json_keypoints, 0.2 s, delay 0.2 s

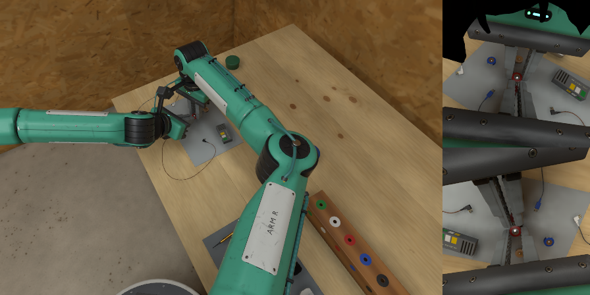R 725 -131 36, -8 4 -100, 52 85 0, 16. L 696 -113 41, 66 -41 -63, -53 -85 -1, 6. Camera 190 -278 725, 51 7 -86, 9 -100 -2
{"right": {"points": [734.5, -136.3, 155.2, 715.4, -146.5, 35.8, 734.4, -115.6, 35.6]}, "left": {"points": [616.8, -63.8, 117.0, 688.6, -123.9, 40.9, 702.4, -102.1, 41.0]}}

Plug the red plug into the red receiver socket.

{"right": {"points": [734.3, -136.3, 154.9, 719.3, -139.5, 35.5, 729.8, -122.4, 35.4]}, "left": {"points": [624.7, -68.4, 117.2, 698.0, -126.9, 41.6, 708.8, -109.7, 41.6]}}
